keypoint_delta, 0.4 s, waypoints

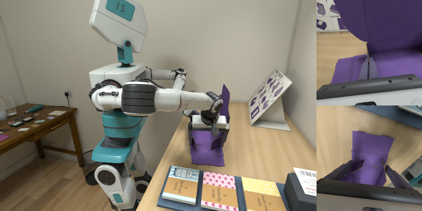R 199 457 710, 7 91 40, -99 0 16, 126. L 273 478 946, 76 63 -14, -17 -1 -99, 3. Base. Camera 498, -1 35 94, 100 4 0

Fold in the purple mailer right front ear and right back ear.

R502501500467500504534500495 L500515503498504506496504497 B500500500
